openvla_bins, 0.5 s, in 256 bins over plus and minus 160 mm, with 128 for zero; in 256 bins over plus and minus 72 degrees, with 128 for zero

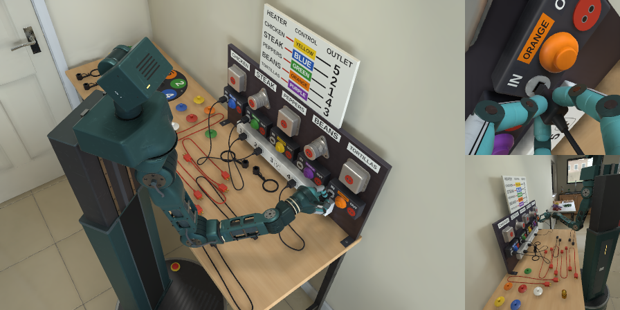R 324 146 1392, 72 -4 69, -38 81 44, 13, tips 0 -4 150, 18 10 151, -18 10 151. Base. Camera 1308, 1 -68 -73

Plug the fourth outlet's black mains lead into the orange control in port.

137 123 133 128 128 128 0 128 127 128 128 129 128 128 129 128 128 128 128
